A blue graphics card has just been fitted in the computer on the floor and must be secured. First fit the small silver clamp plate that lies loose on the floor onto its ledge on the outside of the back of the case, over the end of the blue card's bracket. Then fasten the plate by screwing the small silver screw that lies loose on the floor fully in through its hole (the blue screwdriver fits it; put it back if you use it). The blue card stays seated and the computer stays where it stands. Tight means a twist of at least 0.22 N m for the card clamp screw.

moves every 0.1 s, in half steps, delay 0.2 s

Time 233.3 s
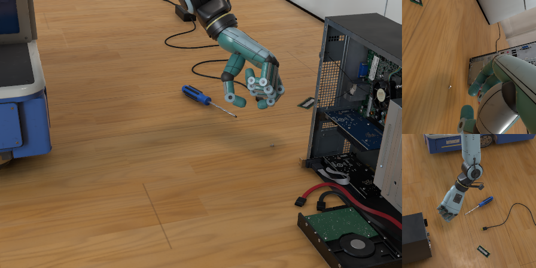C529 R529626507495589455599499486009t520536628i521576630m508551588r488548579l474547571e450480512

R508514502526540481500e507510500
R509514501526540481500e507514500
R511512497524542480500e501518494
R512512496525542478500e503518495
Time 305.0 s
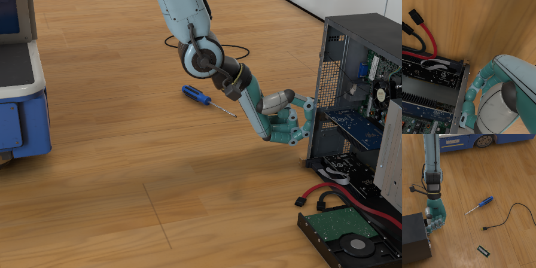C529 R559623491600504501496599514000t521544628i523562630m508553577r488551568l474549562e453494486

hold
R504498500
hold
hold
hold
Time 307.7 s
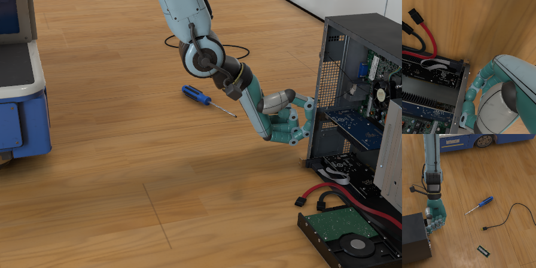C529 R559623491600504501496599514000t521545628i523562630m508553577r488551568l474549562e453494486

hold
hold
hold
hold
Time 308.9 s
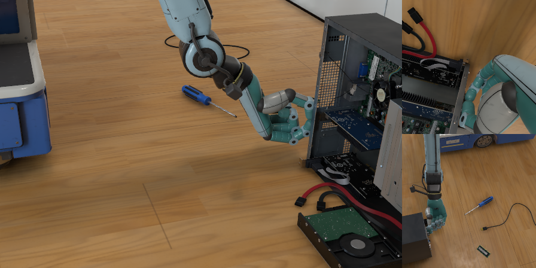C529 R559623492600504501496599514000t521545628i523562630m508553577r488551568l474549562e453494486

R502500501
hold
hold
hold
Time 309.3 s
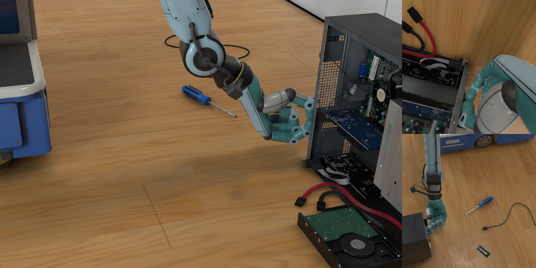C529 R559623492600504501496599514000t521545628i523562630m508553577r488551568l474549562e453494486

R503500499
hold
hold
hold
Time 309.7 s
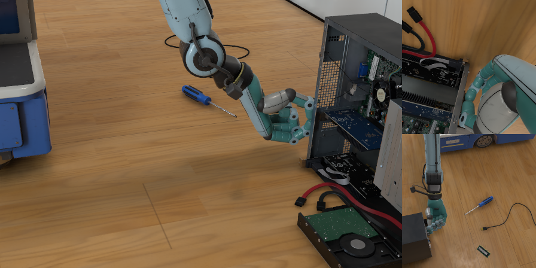C529 R560623492600504501496599514000t521545628i523562630m508553577r488551568l474549562e453494486

R501500498
hold
hold
R504500498
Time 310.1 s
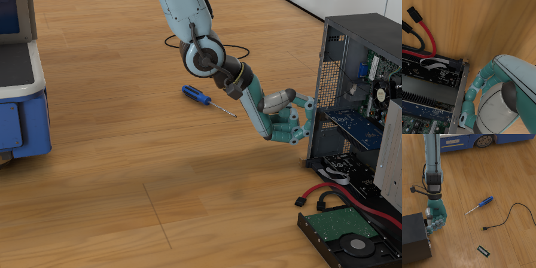C529 R560623492600504501496599514000t521545628i523562630m508553577r488551568l474549562e453494486

hold
hold
hold
R501498498
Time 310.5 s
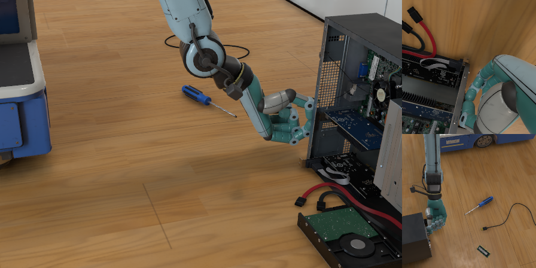C529 R560623492600504501496599514000t521545628i523563630m508553577r488551568l474549562e453494486

hold
R502498501
hold
hold
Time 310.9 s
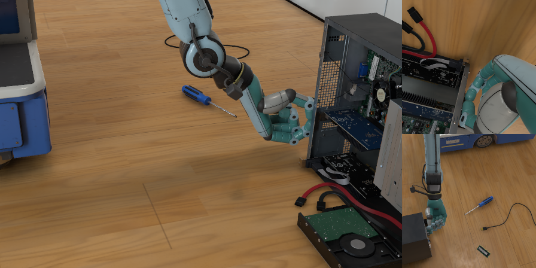C529 R560623492600504501496599514000t521545628i523563630m508553577r488551568l474549562e453494486

hold
R501500498497496498500
R501500498495492497500
R501500498495492497500
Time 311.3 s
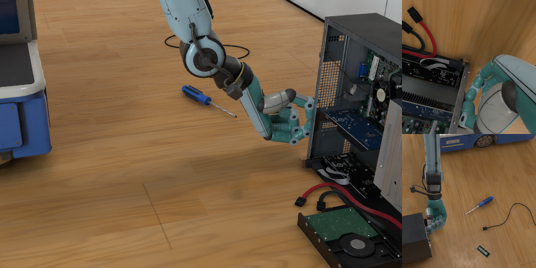C529 R560623492600504502496599514000t521545628i523563630m508553577r488551568l474549562e453494486

R501500498
hold
hold
hold
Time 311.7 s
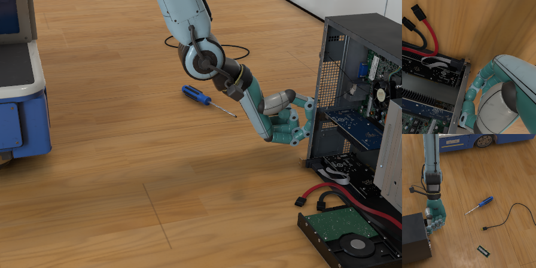C529 R559623492600503505497599512000t521545628i523563630m508553577r488551568l474549562e453495485

R501500498496494500500
R501500498494490499500
hold
R501500498497494498500
hold
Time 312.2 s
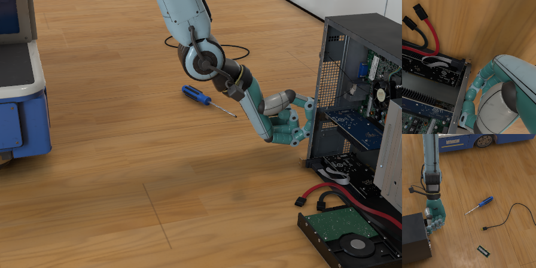C529 R559623492600502508497599510000t521545628i523563630m508553577r488551568l474549562e453495484

hold
hold
hold
R502500501
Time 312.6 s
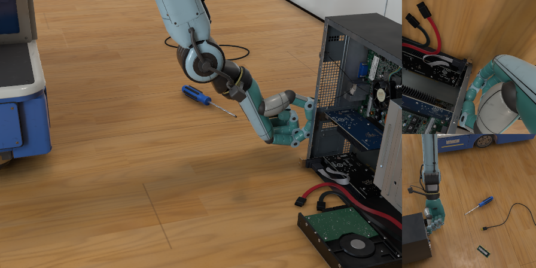C529 R559623492600502509497600509000t521545628i523563630m508553577r488551568l474549562e452495484

hold
hold
R500502500
hold
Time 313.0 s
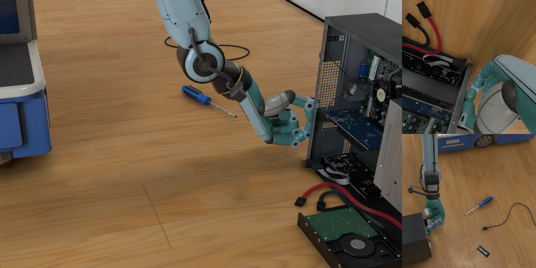C529 R559623492600502509498600509000t521545628i523563630m508553577r488551568l474549562e452495484

hold
hold
R501502498
R503502499
hold
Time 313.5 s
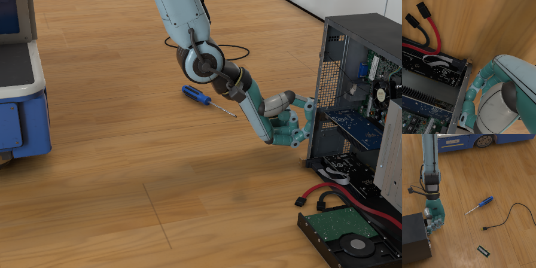C529 R559624492600502509498600509000t521545627i523563631m508553577r488551568l474549562e452496484

R500502500t501503500
hold
hold
hold
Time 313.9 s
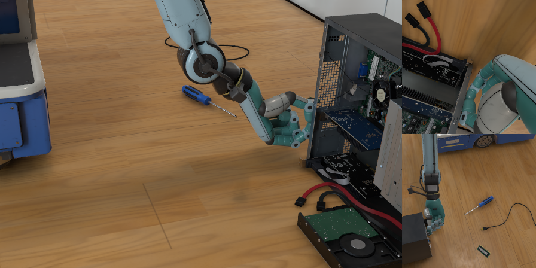C529 R560624492600502509498600509000t521547626i523563632m508553577r488551568l474549562e452496484

Ri501494496
hold
R500500500
hold
R500498500
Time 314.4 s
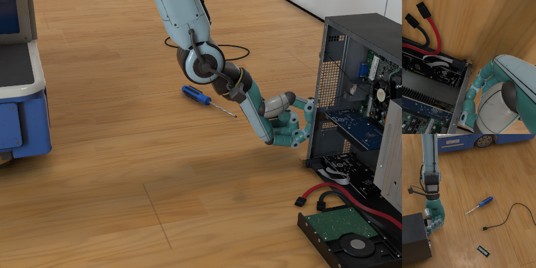C529 R559624492600502509498600509000t522547626i523563632m508553577r488551568l474549562e452496484

hold
Rt500501501i501493495
hold
hold
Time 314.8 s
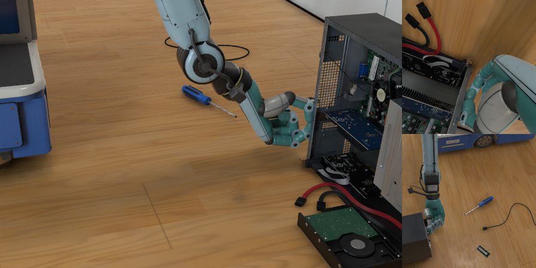C529 R559624492600502509497600509000t521547627i523563632m508553577r488551568l474549562e452496484

hold
R502498501
hold
hold
